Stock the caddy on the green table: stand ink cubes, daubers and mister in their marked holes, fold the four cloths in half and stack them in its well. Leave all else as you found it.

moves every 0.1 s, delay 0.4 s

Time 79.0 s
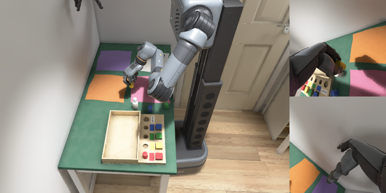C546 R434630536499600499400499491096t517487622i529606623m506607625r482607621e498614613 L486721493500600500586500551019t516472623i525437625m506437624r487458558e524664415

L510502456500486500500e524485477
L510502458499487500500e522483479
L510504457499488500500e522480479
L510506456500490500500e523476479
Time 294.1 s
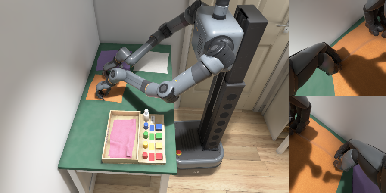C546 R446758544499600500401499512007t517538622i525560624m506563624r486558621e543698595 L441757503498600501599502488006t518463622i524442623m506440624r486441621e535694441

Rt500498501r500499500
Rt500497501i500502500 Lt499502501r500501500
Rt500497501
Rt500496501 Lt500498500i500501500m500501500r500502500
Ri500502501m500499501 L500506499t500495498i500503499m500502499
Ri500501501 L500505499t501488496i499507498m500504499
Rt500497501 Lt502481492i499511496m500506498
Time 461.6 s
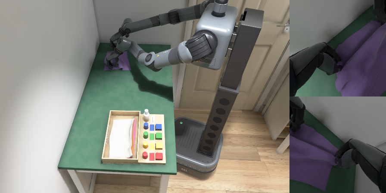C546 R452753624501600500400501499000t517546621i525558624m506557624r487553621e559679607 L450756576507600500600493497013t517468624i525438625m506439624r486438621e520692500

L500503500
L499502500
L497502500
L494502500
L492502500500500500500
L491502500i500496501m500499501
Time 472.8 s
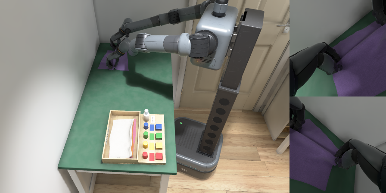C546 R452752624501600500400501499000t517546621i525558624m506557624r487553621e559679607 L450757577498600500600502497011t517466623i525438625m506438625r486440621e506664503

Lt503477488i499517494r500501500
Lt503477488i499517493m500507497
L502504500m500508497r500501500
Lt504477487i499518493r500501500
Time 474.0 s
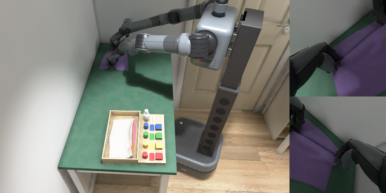C546 R452752624501600500400501499000t517546621i525558624m506557624r487553621e559679607 L450757577498600500600502497000t518455621i525440624m506442624r487445621e506664503

R500495501 L501492500
R500494500500501500500 L500488499
R500493499 L500486499
R500493499500501500500 L500486500
R500493500 L499486500
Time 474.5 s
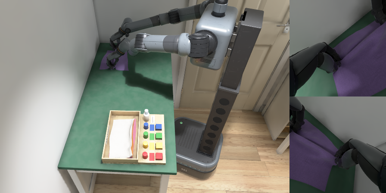C546 R451752624501600500400501499000t517546621i525558624m506557624r487553621e559679608 L450757577499600500600501497000t517454621i525440624m506442623r487445621e505663502

R500493501 L500487500499499499500
R500493500 L501489500
R500494499500501500500 L500490500
R500496500 L499492500
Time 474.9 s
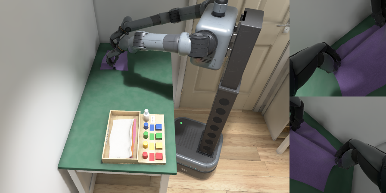C546 R451749624501600500400501501000t517546621i525558624m506557624r487553621e560678609 L450751577499600500600501497000t517454620i525441624m506442623r487445621e503659501

R500497500 L500494500
R500498500 L500496500
hold
hold
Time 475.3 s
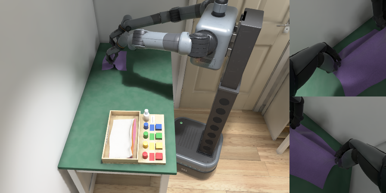C546 R451746624501600500400501502000t517546621i525558624m506557624r487553621e561678611 L450746577500600499600500498000t517454620i525441624m506442623r487445621e502656500

hold
R500497500 L500497500e500495501
R500493500 L500493500
R500489500 L500489500
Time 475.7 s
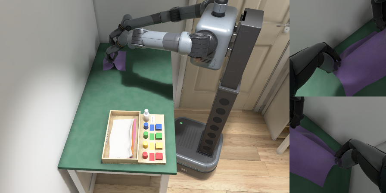C546 R451745624501600500400501502000t517546621i525558624m506557624r487553621e561677611 L450744577500600499600500498000t517454620i525441624m506442623r487445621e502655499

R501486499 L501486500
R501482499 L500482500
R500479500 L500479500
R500476499 L499477500
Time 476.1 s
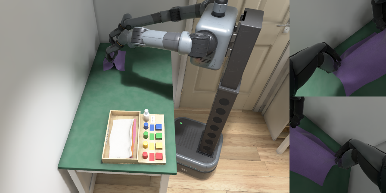C546 R451744624501600500400501502000t517546621i525558624m506557624r487553621e562677612 L450743577500600499600500498000t517454620i525441624m506442623r487445621e502653499

R500475499 L500476500e498482496
R501476497 L500475498500501500500
R503477495500501500500 L500476495
R505479490500503500500 L500479491500503500500
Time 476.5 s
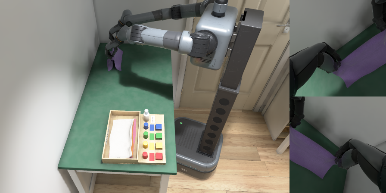C546 R451735624501600500400501502000t517546621i525558624m506557624r487553621e563675615 L450734577500600499600500498000t517454620i525441624m506443623r487445621e500648497

R506481487500505500500 L499481488500504500500
R508483484499505500500e508496509 L499483485500505499500
R509484482499505500500e508496509 L499484483500505499500
R509488480500506500500 L499488480500506500500
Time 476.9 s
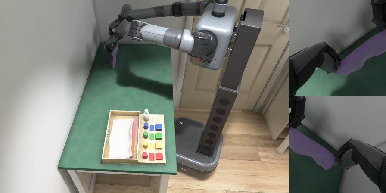C546 R452725622501600500400501503000t517546621i525558624m506557624r487553621e565672619 L450724576499600499600501496000t517454620i525441624m506443623r487445621e499641494

R510492479500506499500 L499492479500507500500e497488476
R510494478500507499500 L499494481500507500500e498490479
R510496478500507500500 L499496483500506500500e499493480
R510498477500506500500 L500498481500506499500e500493477
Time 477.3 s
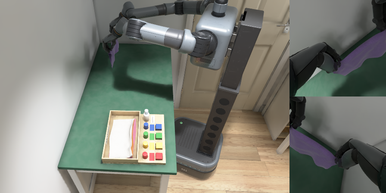C546 R455717615501600500401501511000t517546621i525558624m506557624r487553621e569670623 L450717569500600499599500489000t517454620i525441624m506443623r487445621e497635485

R510498478500506500500 L500497478500507499500e500494474
R510498477500507500500 L500498477500508500500e501494473
R510499476499507499500 L499499477500508500500e502494476
R510499476499506499500 L499500482500506500500
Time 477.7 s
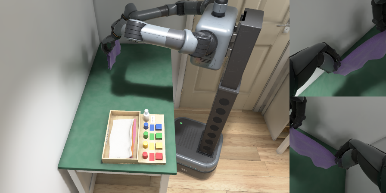C546 R460715606501600500402501521000t517546621i525558624m506557624r487553621e571672624 L449714561499600500598501479000t517454620i525441624m506442623r487445621e496630475

R510500478500506500500 L500500486500505500500
R510500478500507500500 L500500484500506499500
R509500477500507500500 L499499480500507499500
R509500476500506500500 L500500477501507500500
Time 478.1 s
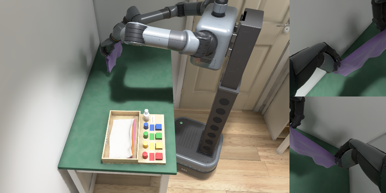C546 R463715597501600499405501530000t517546621i525558624m506557624r487553621e571674623 L449714552499600500595500469000t517454620i525441624m506442623r487445621e497628465

R510500476500506499500 L500500476501508500500
R510499477500507499500 L500500478500508500500
R509499478500507500500 L500500482500507500500
R509500479500506500500 L500500485500505500500
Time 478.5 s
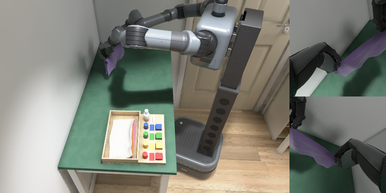C546 R468715586501600499409501541000t517546621i525558624m506557624r487553621e570677621 L449713544500600500591500459000t517454620i525441624m506442623r487445621e498627456

R508501480500505499500e493502492 L500500486500505500500e505495489
R507500482500505499500e493500493 L500499488500504500500
R506499486500504500500 L500499490500503499500
R504500489500503500500 L500500493500503499500
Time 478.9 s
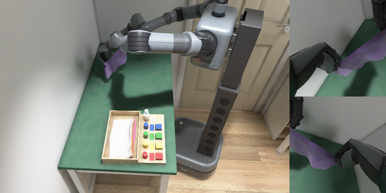C546 R472714576501600499413501550000t517546621i525558624m506557624r487553621e568679617 L449714535499600500586501449000t517454620i525441624m506442623r487445621e500626447

R503500492500502500500 L500500495
hold
hold
hold
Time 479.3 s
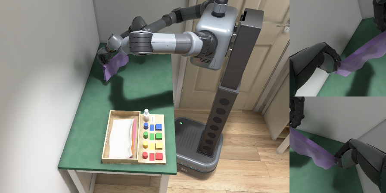C546 R475714569501600499417501555000t517546621i525558624m506557624r487553621e565680614 L448713530500600500583500444000t517454620i525441624m506442623r487445621e502625442

hold
hold
hold
hold
